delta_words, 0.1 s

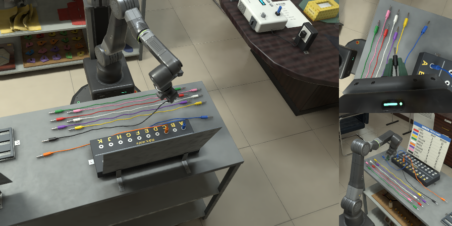R 136 1120 938, 29 92 27, 68 0 -73, 14. Base. Camera 1232, 9 79 60, 99 -12 0

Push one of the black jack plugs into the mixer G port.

R left 26 up 8 near 8 tipnear 5 ccw 7 tipleft 5 close 14 B500500500
